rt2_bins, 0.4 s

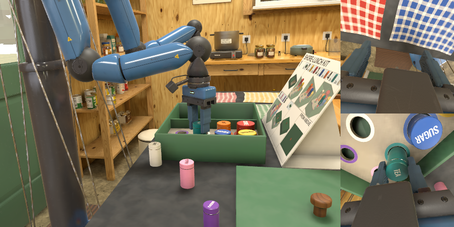R 465 -146 87, 0 0 -100, 76 -65 0, 39. L 387 468 156, 0 0 -100, 0 -100 0, 94. Base. Camera 550 -953 357, -20 94 -27, 98 19 -5

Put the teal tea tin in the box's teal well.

0 128 128 116 128 128 128 165 128 128 128 128 128 128 0 128 128 128
